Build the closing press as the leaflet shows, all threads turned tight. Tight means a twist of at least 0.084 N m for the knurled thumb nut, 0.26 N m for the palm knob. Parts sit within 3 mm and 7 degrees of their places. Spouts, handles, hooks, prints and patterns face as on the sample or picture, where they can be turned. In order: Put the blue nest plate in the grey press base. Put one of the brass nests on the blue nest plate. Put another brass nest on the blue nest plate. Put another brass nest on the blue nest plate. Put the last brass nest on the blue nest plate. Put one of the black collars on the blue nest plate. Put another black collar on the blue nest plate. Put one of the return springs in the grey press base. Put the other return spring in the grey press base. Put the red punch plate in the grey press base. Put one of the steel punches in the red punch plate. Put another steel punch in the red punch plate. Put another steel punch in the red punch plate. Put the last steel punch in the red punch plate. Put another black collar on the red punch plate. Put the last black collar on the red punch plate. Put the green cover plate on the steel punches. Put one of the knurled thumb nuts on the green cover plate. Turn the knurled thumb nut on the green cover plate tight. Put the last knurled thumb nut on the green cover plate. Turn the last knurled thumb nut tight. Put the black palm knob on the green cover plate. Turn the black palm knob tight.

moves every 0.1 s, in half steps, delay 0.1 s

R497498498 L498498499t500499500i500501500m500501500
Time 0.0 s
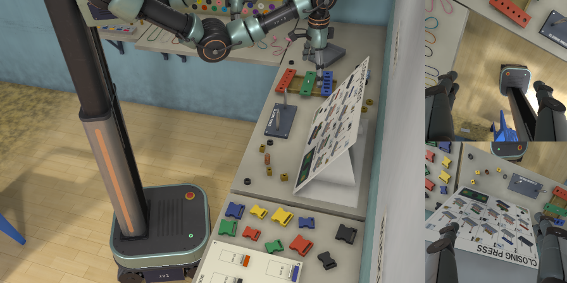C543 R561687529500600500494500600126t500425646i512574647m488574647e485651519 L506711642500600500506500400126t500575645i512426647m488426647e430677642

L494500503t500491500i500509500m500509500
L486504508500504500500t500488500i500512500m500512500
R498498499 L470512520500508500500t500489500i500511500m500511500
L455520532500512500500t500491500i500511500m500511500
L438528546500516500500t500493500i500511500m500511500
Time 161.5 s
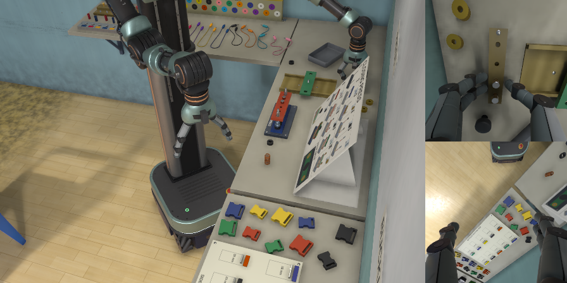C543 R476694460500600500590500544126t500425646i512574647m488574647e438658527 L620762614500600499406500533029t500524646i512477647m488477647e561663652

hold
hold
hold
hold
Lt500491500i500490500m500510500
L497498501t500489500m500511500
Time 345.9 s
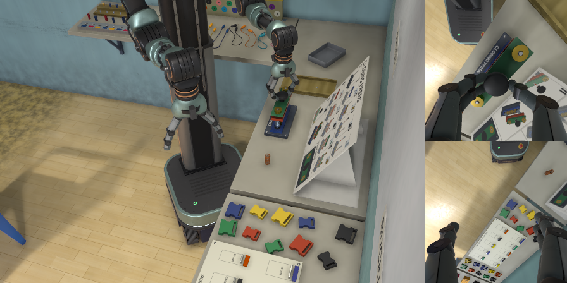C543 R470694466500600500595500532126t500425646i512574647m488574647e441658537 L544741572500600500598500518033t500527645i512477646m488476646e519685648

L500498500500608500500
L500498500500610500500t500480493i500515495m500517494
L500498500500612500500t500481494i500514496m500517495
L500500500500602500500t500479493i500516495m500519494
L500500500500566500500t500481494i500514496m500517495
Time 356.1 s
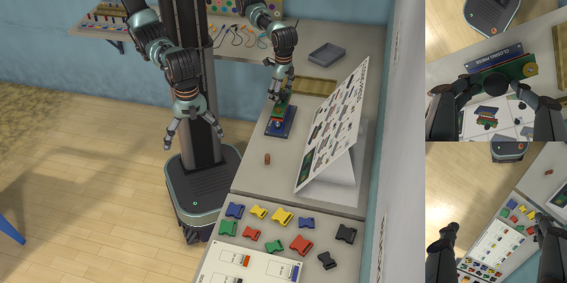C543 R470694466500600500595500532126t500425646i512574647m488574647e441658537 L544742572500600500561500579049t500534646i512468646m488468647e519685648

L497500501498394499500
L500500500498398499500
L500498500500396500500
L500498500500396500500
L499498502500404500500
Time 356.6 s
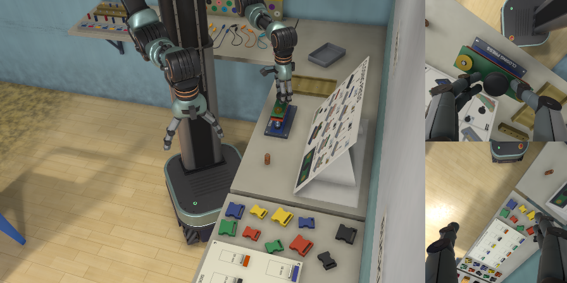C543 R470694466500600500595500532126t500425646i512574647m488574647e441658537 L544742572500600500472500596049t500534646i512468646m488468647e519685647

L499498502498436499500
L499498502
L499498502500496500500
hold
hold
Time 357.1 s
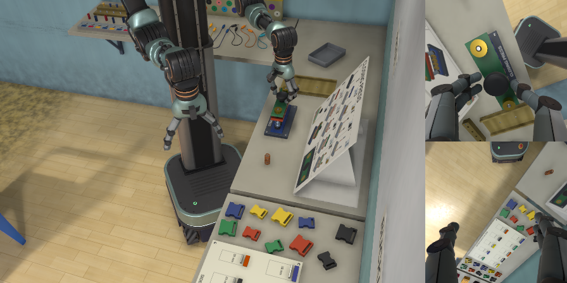C543 R470694466500600500595500532126t500425646i512574647m488574647e441658537 L544742572500600500432500573049t500534646i512468646m488468647e519685647

L499500502500504500500t500495500i500504500m500504500
L499500502500506500500m500505500
L499498502500508500500t500494500i500505500m500505500
L499498502500514500500t500494500i500504500m500505500
L499498502500542500500t500494500i500504500m500505500
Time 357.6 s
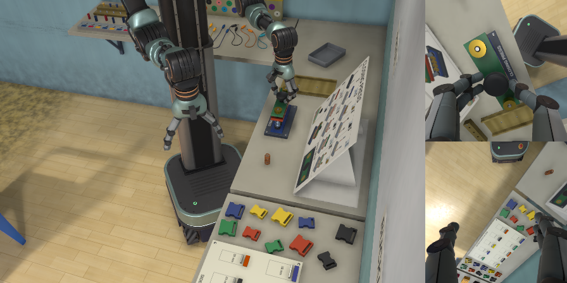C543 R470694466500600500595500532126t500425646i512574647m488574647e441658537 L544742572500600501435500576041t500529646i512471646m488472647e519685647

L499498502500574500500t500500499i500504501m500501500
L499498502500592500500t500500499i500504500
L499500502500596500500t500492498i500503499m500505499
L498500503500596500500t500480495i500510497m500513497
L498498503499598502500t500473490i500516495m500519494
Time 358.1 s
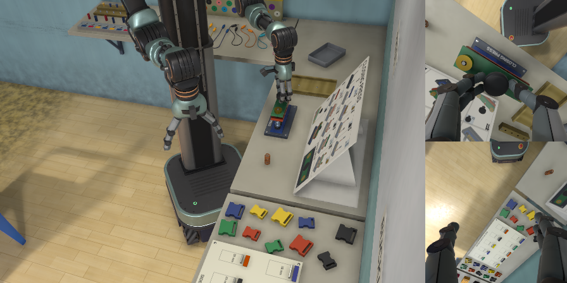C543 R470694466500600500595500532126t500425646i512574647m488574647e441658537 L544742572500600500491500600037t500529646i512474647m488473647e518685647

L499498502499596502500
L499498502500592500500t500473489i500519494m500521493
L499498502500558500500t500473489m500522493
L497498501500522500500
hold
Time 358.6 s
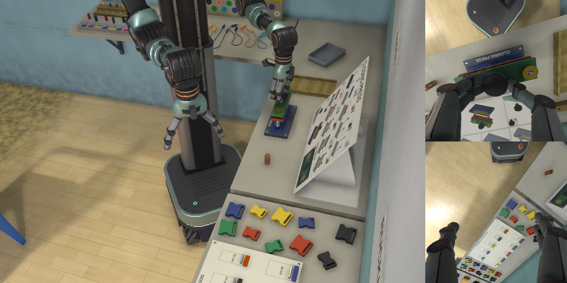C543 R470694466500600500595500532126t500425646i512574647m488574647e441658537 L544742572500600500562500578033t500525645i512475646m488474647e519685648

hold
L497498501500528500500
L497498501500552500500
L497498501500544500500
hold
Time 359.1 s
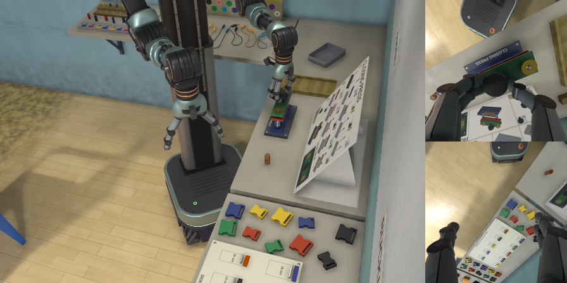C543 R470694466500600500595500532126t500425646i512574647m488574647e441658537 L544742572500600500577500564033t500525645i512475646m488474647e519685648

L497498501
hold
L497498501500506500500
L497498501500530500500
L497498501500552500500
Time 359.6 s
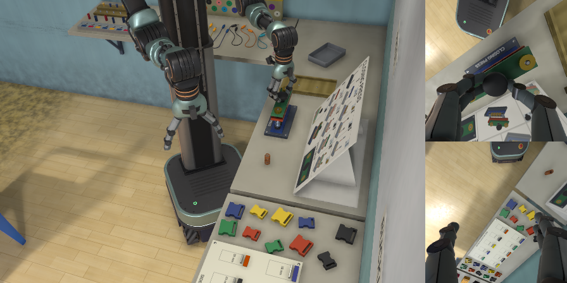C543 R470694466500600500595500532126t500425646i512574647m488574647e441658537 L544742572500600500583500555033t500525645i512475646m488474647e519685648

L497498501500542500500
hold
hold
hold
hold
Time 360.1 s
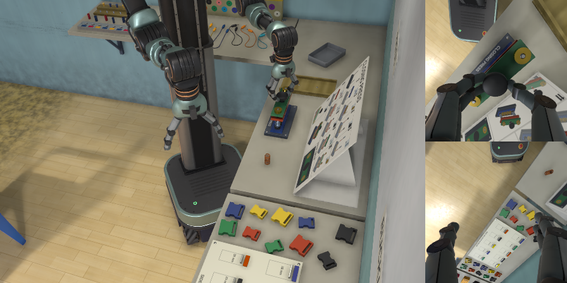C543 R470694466500600500595500532126t500425646i512574647m488574647e441658537 L544742572500600500593500538033t500525645i512475646m488475647e519685648

Lt500481493i500514495m500515495
L497496501t500494499i500504499m500505499
Lt500501500i500499500m500499500
Lt500502500i500497500m500497500
L497488501t500503499i500496500m500496500
R498498503 L498474503t500503499i500495500m500495500
L495454509t500508500i500493500m500493500
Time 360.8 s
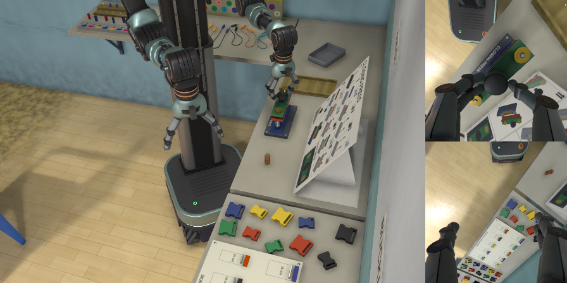C543 R470694466500600500595500532126t500425646i512574647m488574647e441658537 L544740572500600500594500535040t500529645i512472646m488472647e519685648

L491440520t500506500i500494500
L484434532
L479438541
L479450541
L482462536
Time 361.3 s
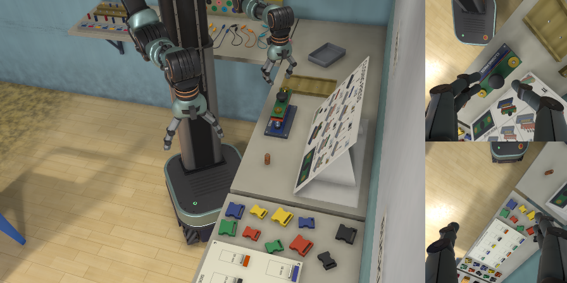C543 R470694466500600500595500532126t500425646i512574647m488574647e441658537 L541725579500600500594500535053t500536645i512466646m488466647e516684652

L488474525
L492484514
L496492507
hold
hold
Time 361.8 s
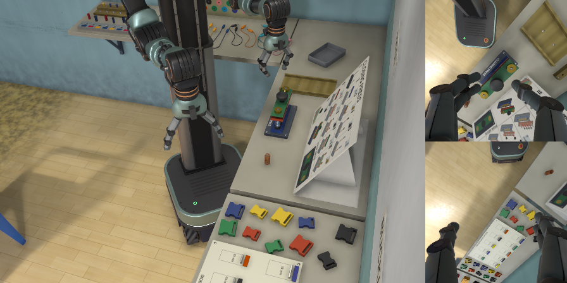C543 R470694466500600500595500532126t500425646i512574647m488574647e441658537 L538721583500600500594500535053t500536645i512466646m488466647e512682656

hold
hold
hold
hold
hold
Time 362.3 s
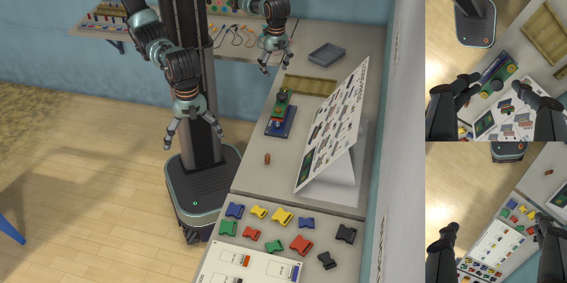C543 R470694466500600500595500532126t500425646i512574647m488574647e441658537 L538721583500600500594500535053t500536645i512466646m488466647e512682656

hold
hold
hold
hold
hold
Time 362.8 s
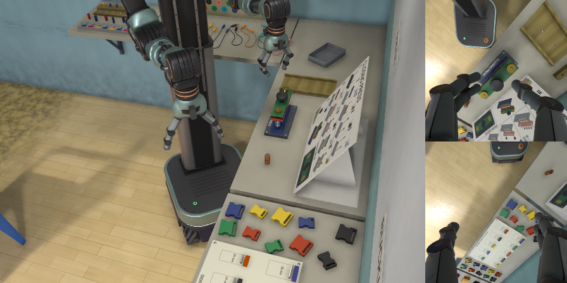C543 R470694466500600500595500532126t500425646i512574647m488574647e441658537 L538721583500600500594500535053t500536645i512466646m488466647e512682656

done
